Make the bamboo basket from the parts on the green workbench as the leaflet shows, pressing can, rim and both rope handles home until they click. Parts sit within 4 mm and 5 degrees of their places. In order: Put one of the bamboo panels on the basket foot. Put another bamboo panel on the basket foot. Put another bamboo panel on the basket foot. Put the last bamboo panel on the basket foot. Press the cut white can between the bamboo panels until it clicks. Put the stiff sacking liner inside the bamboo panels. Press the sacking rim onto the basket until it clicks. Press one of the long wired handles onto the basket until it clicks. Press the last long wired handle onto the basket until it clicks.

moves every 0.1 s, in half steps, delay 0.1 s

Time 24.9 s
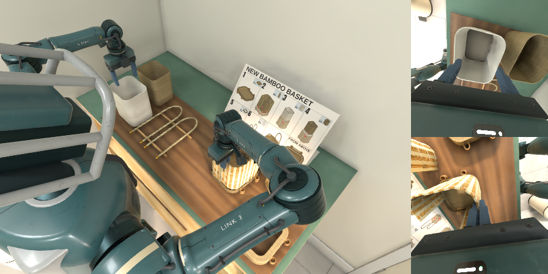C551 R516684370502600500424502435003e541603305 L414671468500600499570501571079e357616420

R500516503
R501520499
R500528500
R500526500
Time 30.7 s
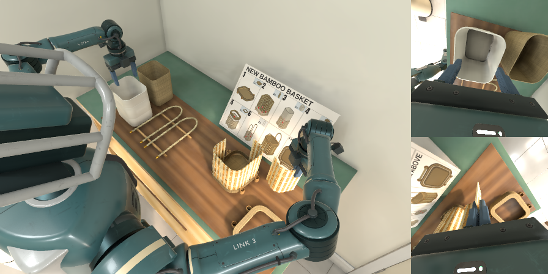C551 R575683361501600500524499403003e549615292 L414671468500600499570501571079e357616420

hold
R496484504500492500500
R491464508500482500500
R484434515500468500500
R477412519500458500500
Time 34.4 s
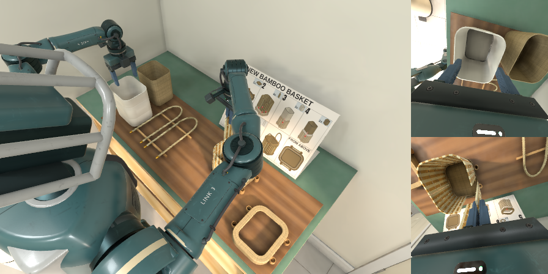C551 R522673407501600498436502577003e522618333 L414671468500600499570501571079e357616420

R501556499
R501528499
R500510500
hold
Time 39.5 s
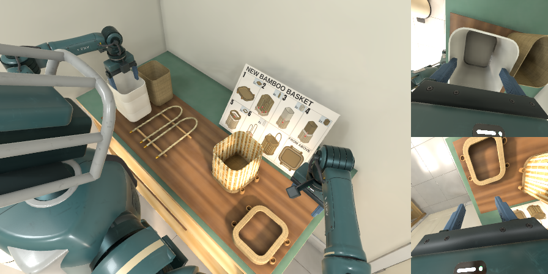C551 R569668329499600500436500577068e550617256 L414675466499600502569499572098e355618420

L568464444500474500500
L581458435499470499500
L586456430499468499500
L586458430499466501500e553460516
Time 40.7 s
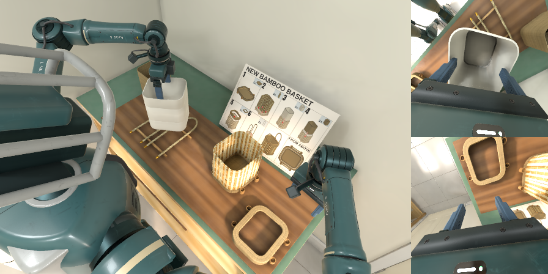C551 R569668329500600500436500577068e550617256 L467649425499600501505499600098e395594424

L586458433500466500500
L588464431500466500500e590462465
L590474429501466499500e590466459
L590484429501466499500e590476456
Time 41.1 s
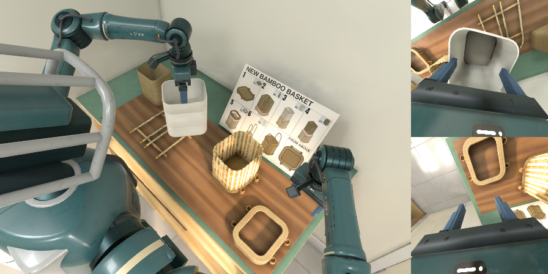C551 R569668329499600500436500577068e550617256 L486641410499600501480499598098e415587417

L590492429499464499500e592486452
L591498428499464499500
L593498426501464499500
L590498429501466499500
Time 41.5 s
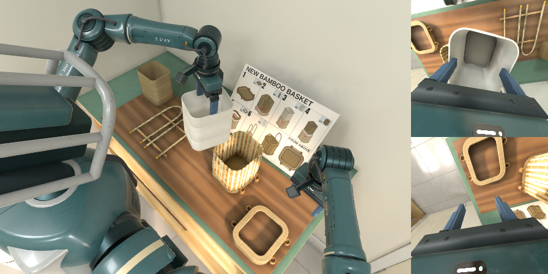C551 R569668329500600500436500577068e550617256 L505639394499600500455499589098e435585405

L584500435500470497500
L564500451500476497500
L539498469500484500500
L517498486
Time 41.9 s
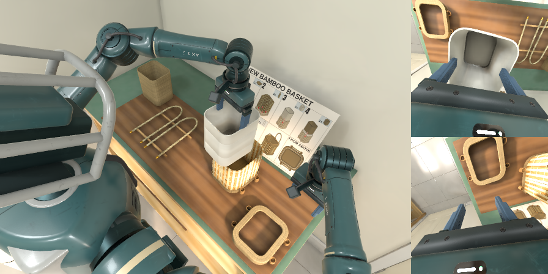C551 R570668329499600500436500577068e550617256 L520639383499600500439499579098e447587395

hold
hold
hold
hold
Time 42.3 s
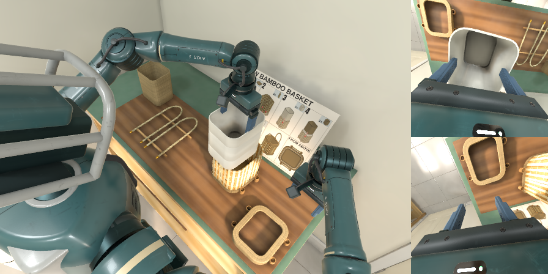C551 R569668329499600500436500577068e550617256 L522639381499600500436499577098e449588393

hold
hold
L512504510501498499500
L526512519
L529522522
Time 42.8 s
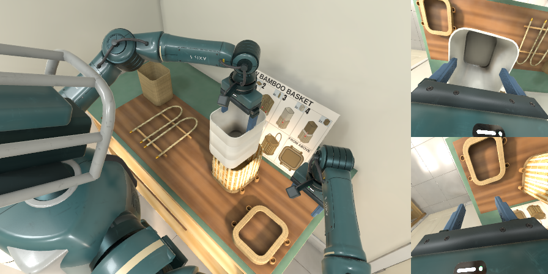C551 R569668329499600500436500577068e550617256 L525640383500600501436499576098e451589392

L525526518
L514526512
L506528503501500499513
L500542500
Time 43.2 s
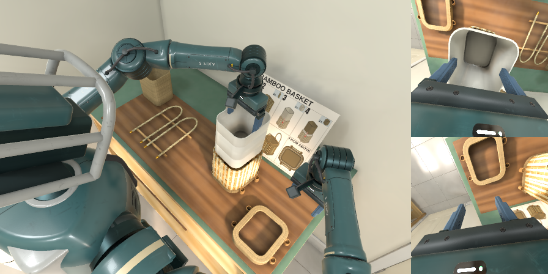C551 R569668329499600500436500577068e550617256 L529646385500600501436499577098e454594391

L499564499
L500586500
L500598500
L500602500e508540512
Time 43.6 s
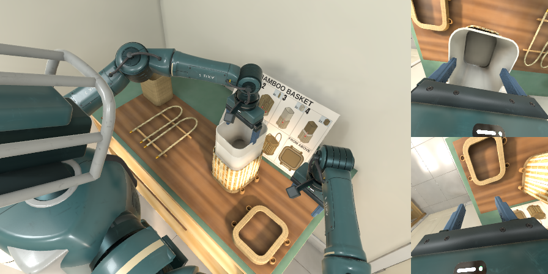C551 R569668329499600500436500577068e550617256 L529660385500600501436499577100e454598394

L499598499e510538507
L499584499
L500568500
L500552500
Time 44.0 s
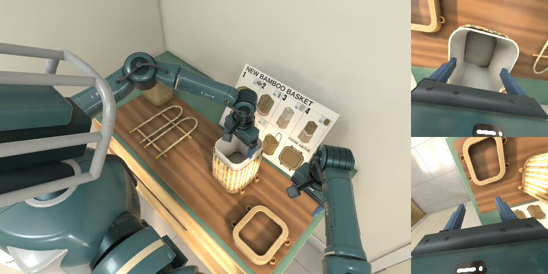C551 R569668329499600500436500577068e550616256 L529681386500600501436499576100e457608396

L500538500
R500502500 L499538499
L500542497
L499542496
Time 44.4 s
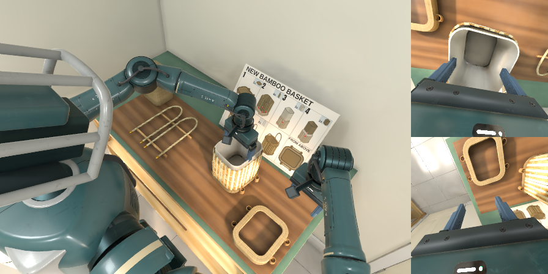C551 R569668329500600500436500577068e550616256 L529682386501600501435500576100e457610396

hold
hold
hold
hold
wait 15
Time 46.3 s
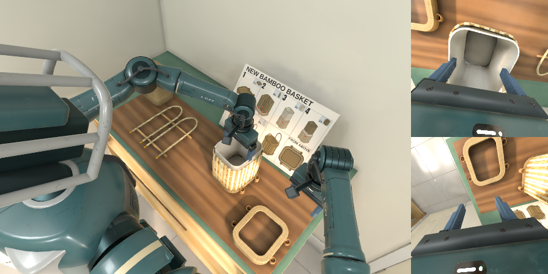C551 R569668329500600500436500577068e550616256 L529682386501600501435500576100e457610396

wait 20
L497538494
L497530494
L499518496
L497506497500500503503
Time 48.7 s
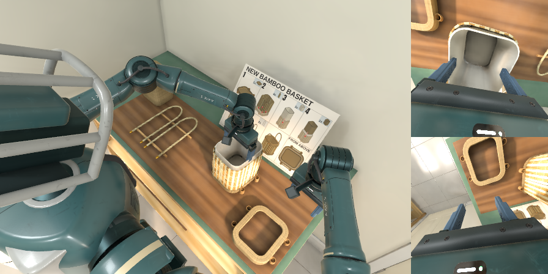C551 R569668329500600500436500577068e550617256 L529682386501600501435500576100e457609396

L496494496
L497486494
L499482499
L500484500
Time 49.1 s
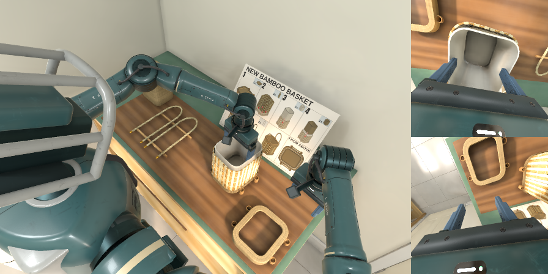C551 R569668329499600500436500577068e550617256 L529681385500600501436499576098e457609396

hold
hold
hold
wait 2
L500504500500500500490
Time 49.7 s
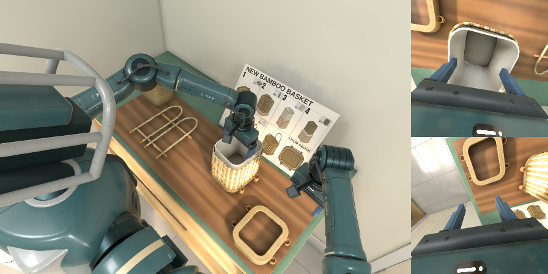C551 R569668329499600500436500577068e550616256 L529680385500600501435499576098e456608396

L500510500500500500490
L500512500500502500490
L500514500500502500495
hold
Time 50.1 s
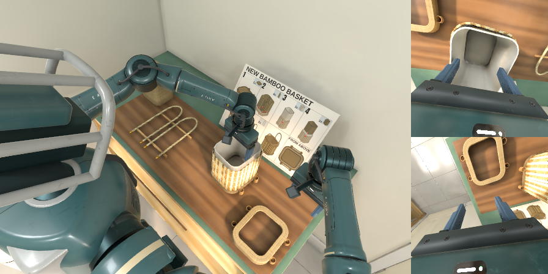C551 R569668329499600500436500577068e550616256 L529682385500600501436499577083e457609396

R500500500 L500504500500500500507
hold
hold
hold
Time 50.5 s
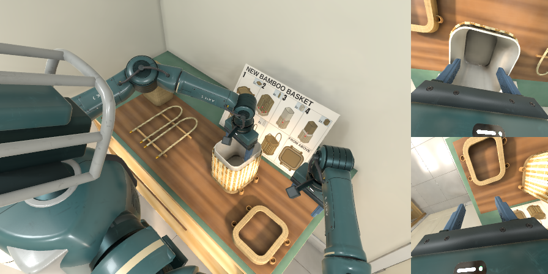C551 R569668329499600500436500577068e550616256 L529682385500600501436499577083e457609396

hold
hold
L500498500500500500493
L500490500
L500476500
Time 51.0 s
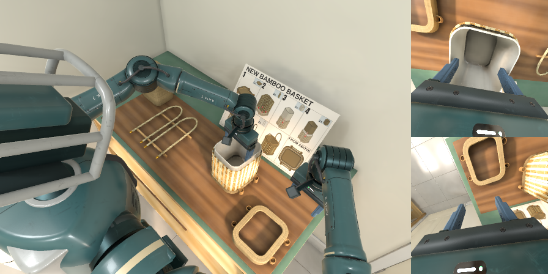C551 R569668329499600500436500577068e550616256 L529682385500600501436499577089e457609396

L499454501
L499430501
L500410500
L500398500
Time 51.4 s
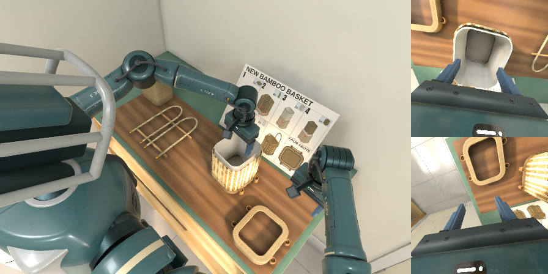C551 R569668329499600500436500577068e550616256 L528673386500600501436499577083e455604396

L500394500
L500400500
L500426500
L500454500
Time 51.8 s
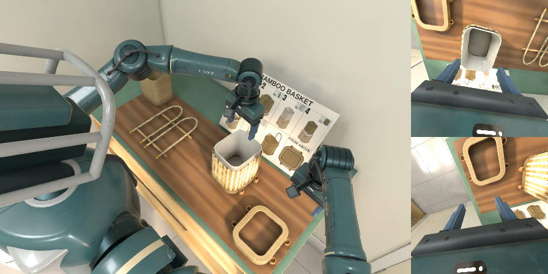C551 R569668329499600500436500577068e550616256 L528651386500600501436500577083e454595393

L500478500
hold
hold
hold
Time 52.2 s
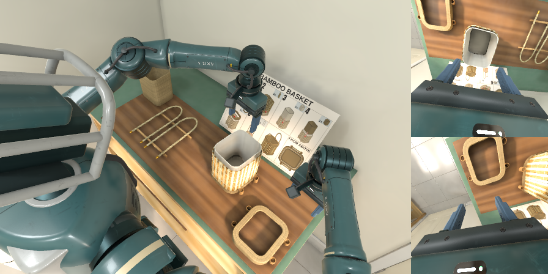C551 R569668329499600500436500577068e550616256 L528644385500600501436499577083e454593391

B499503500
B499509500
B499517500
B499523501
B499523501
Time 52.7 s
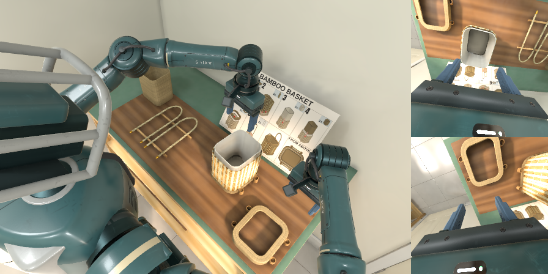C551 R567668331499600500436499577068e548616258 L526644387500600501436499577083e451593394

B499517500
hold
hold
hold
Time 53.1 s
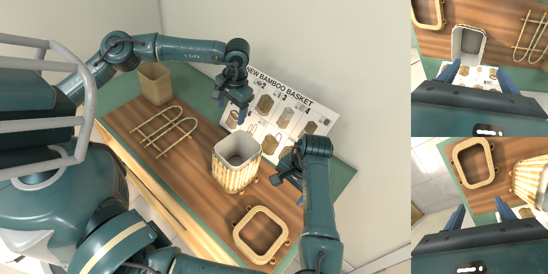C551 R561668336500600500436500577068e542616263 L520644393500600501436500577083e446593399

hold
hold
hold
hold
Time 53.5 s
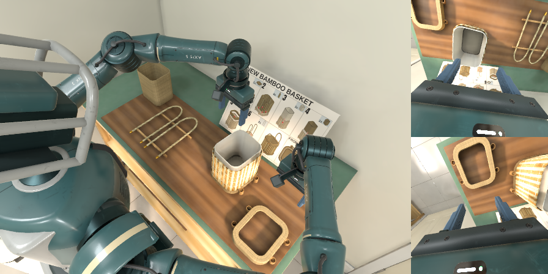C551 R561668336499600500436500577068e543616263 L520644392500600501436500577083e446593398

R499504499500510500500 L490504512500494500487
R494510497500524500500 L476508530500486500500
R492518494500546500500 L456514558500476500500
R489524491500564500500 L440518579500466500500
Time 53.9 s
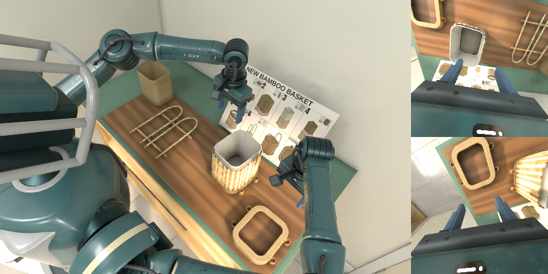C551 R561669336499600500445499584068e542617262 L517645397500600501431499572070e441592404

R488530490500574500500 L429522591499460499500
R486532488499576499500 L425524595499458499500
R486532488497578500500 L425524598500458500500
R488530490499578501500e498504489 L425524598500456500500
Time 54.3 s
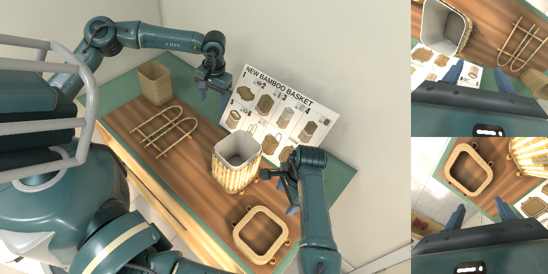C551 R558676333500600500497500600068e542620259 L502650416501600500413501549070e425591418

R488532490500578500500e496502484 L426524597500456500500
R486530488500580500500 L425524595500458500500
R486530488500580500500 L426522594500458500500
R488530490500580500500 L426524597500458500500e441508525
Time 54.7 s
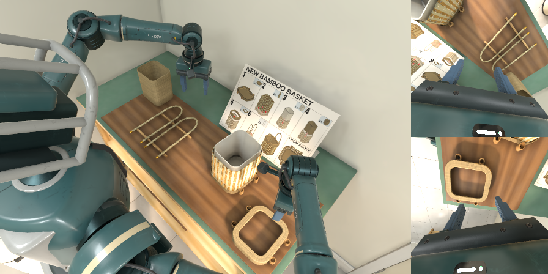C551 R555682331499600500552500585068e541621256 L486656437501600501402501519070e410593427

R486532488499578499500 L426524597500458500500
R486532488500578500500 L426522597500458500500e447528525
R486530488500578500500 L426524597500458500500e451536524
R488530490499580501500 L425526598500458500500
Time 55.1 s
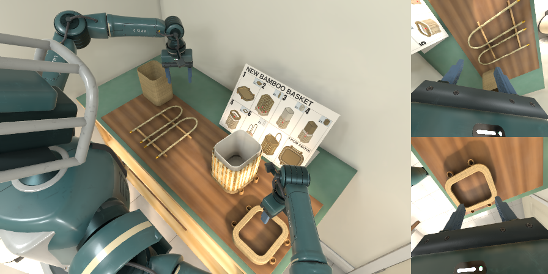C551 R553689329500600501591500542068e541623254 L470660458501600500401502488070e398598432

R485532490499578501500 L426524597501458501500
R488532490500578500500 L426524597501458501500e473536515
R486530488499578499500 L426524597500456500500
R486530488499580499500 L425524598501456499500
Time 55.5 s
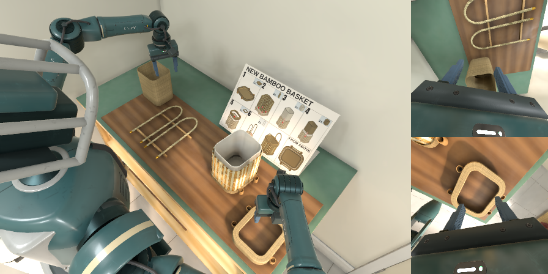C551 R550696326500600501599500486068e540625253 L454666478501600500410501457070e392605435

R488530490500576500500e499504493 L429522594503460500500
R488528490500570500500 L436522587501462501500
R492520494500554500500 L454516565500472500500
R495514494499536501500 L469510543501482499500
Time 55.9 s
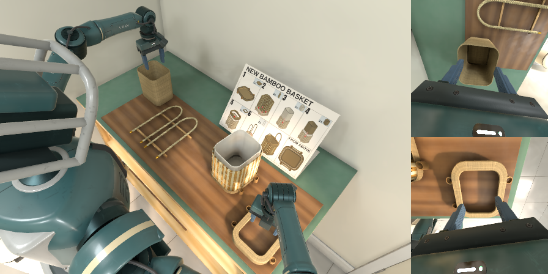C551 R547701324500600501581500442068e540626252 L440670495501600501424501435070e394611436

R497506497500516500500 L487504521
R499502499500504500500
hold
hold
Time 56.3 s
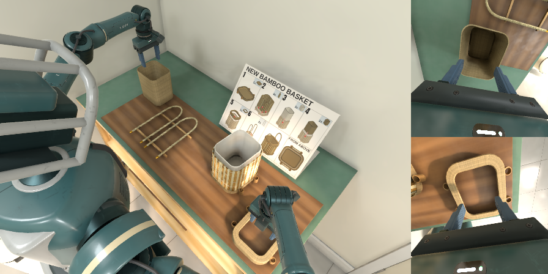C551 R546703324500600500571500429068e540627251 L436672501502600501430502429070e397614436

R500500500500500500500
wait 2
L502512496499498501500
L505528490
L506550489497500503500
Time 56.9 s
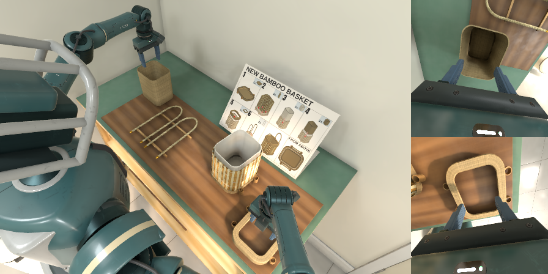C551 R546703324500600500571500429068e540627251 L436672501501600501430502429070e397614436

L505562490
L503554494
L500534497500500500525
L499516499
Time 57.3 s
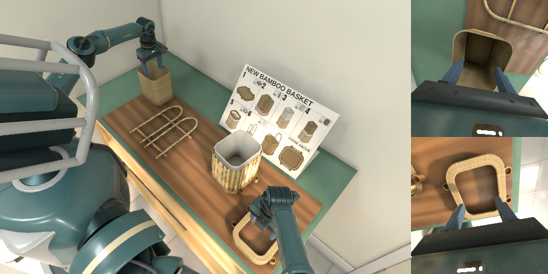C551 R546703324500600500571500429068e540627251 L437684499500600500430500429070e397619436

L500506500
hold
L500498500
L500484500
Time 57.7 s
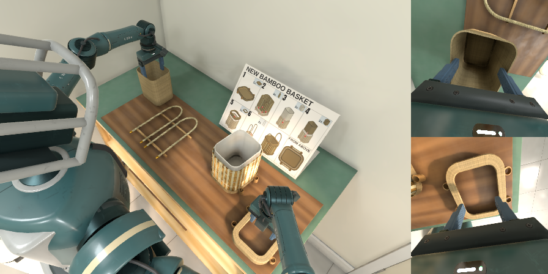C551 R546703324500600500571500429068e540627251 L437686499500600500430499429089e397620436

L500466500
L501456501
L500460500
L500476500
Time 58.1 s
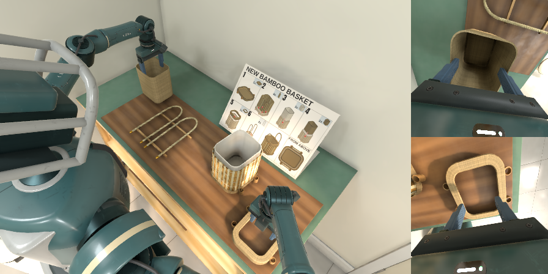C551 R546703324500600500571500429068e540627251 L437679499500600500430500429089e397616436

L500490500
hold
hold
hold
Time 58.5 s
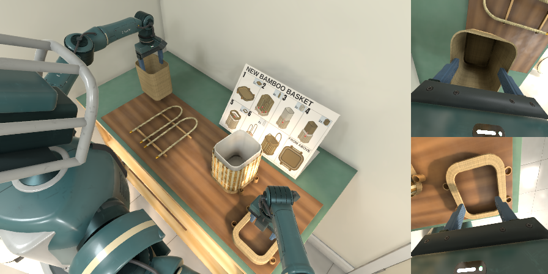C551 R546703324500600500571500429068e540627251 L437677499500600500430500429089e397616436

L507494487500504500500
L518488472500510500500
L534476449500520500500
L549466429500528500500
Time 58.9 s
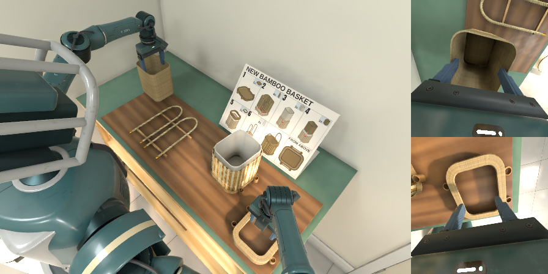C551 R546703324500600500571500429068e540627251 L440675495500600500426500432089e395614436

L556458417500532500500e485456492
L559458411500534500500
L561458410499536501500
L559458411499536501500
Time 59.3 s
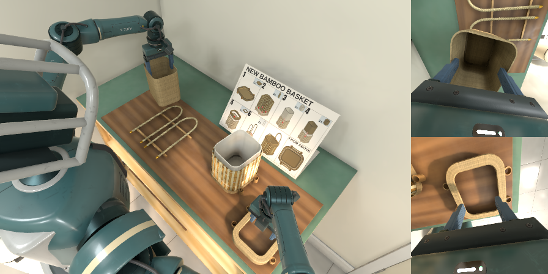C551 R546703324500600500571500429068e540627251 L452667477500600501412500452089e391605435

L562458411499536501500
L562460411499534499500
L562458411499534499500
L559458411500534500500
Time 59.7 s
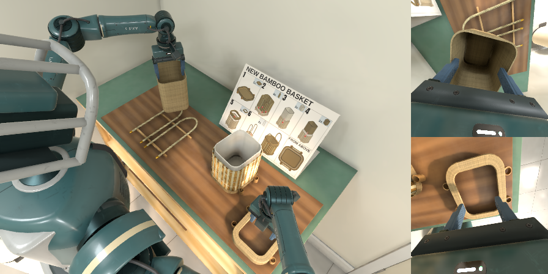C551 R546703324500600500571500429068e540627251 L467657456500600501402500480089e396599432

L558458413499536501500e542470480
L561460413499536501500e547472477
L561460413500534500500e550474475
L561460413500534500500
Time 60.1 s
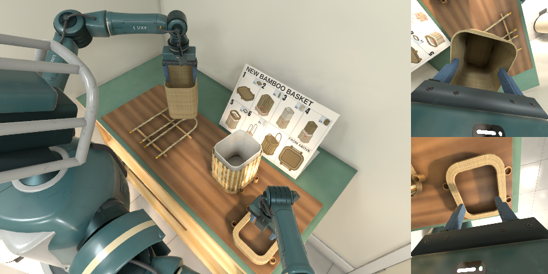C551 R546703324500600500571500429068e540627251 L480648437499600501400499506089e406593427

L561458413500534500500
L562458411499534499500
L561464413499536499500
L562470411500536500500
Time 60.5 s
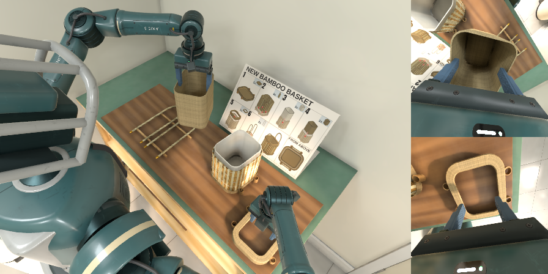C551 R546703324500600500571500429068e540627251 L493639418499600501405499531089e419589420

L564480407500536500500
L565490406500536500500
L565498406500538500500
L565500409500538500500
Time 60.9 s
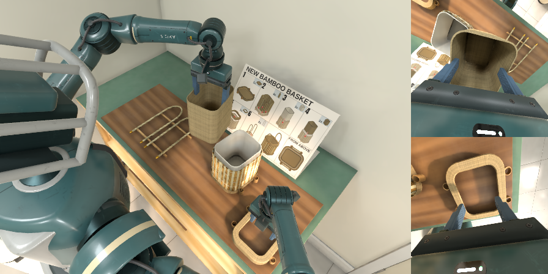C551 R546703324500600500571500429068e540627251 L507636398499600501417498556089e434589409

L562500411499536499500
L558498415499534499500
L544498436500524500500
L528500460500516500500
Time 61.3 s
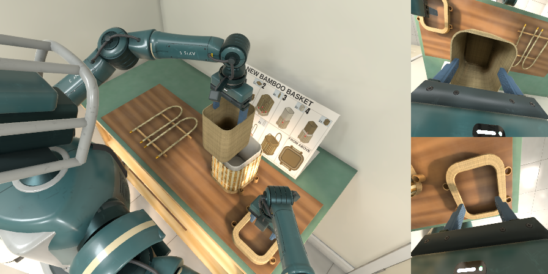C551 R546703324500600500571500429068e540627251 L519636381499600501433498574089e447592395

L513500482
hold
hold
hold
hold
